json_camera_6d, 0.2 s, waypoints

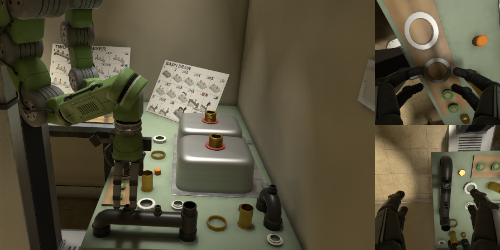R -144 152 813, -5 92 39, -2 -39 92, 126, tips 18 -74 147, 18 74 147, -18 74 147, -18 -74 147. L -222 142 1156, -5 92 38, 93 18 -33, 56, tips 18 36 136, 18 -36 136, -18 -36 136, -18 36 136. Base. Camera 637, 5 -92 -38
{"right": {"position": [-0.144, 0.152, 0.813], "rotation": [-0.998, -0.042, -0.037, -0.018, -0.387, 0.922], "gripper": 0.126, "thumb": [0.018, -0.074, 0.147], "index": [0.018, 0.074, 0.147], "middle": [-0.018, 0.074, 0.147], "ring": [-0.018, -0.074, 0.147]}, "left": {"position": [-0.222, 0.142, 1.156], "rotation": [0.372, -0.339, 0.864, 0.927, 0.185, -0.327], "gripper": 0.056, "thumb": [0.018, 0.036, 0.136], "index": [0.018, -0.036, 0.136], "middle": [-0.018, -0.036, 0.136], "ring": [-0.018, 0.036, 0.136]}, "base": [0.000, 0.000, 0.000]}

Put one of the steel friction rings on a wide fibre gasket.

{"right": {"position": [-0.144, 0.152, 0.813], "rotation": [-0.998, -0.043, -0.037, -0.018, -0.387, 0.922], "gripper": 0.126, "thumb": [0.018, -0.074, 0.147], "index": [0.018, 0.074, 0.147], "middle": [-0.018, 0.074, 0.147], "ring": [-0.018, -0.074, 0.147]}, "left": {"position": [-0.222, 0.147, 1.157], "rotation": [0.375, -0.339, 0.863, 0.926, 0.186, -0.329], "gripper": 0.056, "thumb": [0.018, 0.036, 0.136], "index": [0.018, -0.036, 0.136], "middle": [-0.018, -0.036, 0.136], "ring": [-0.018, 0.036, 0.136]}, "base": [0.000, 0.000, 0.000]}
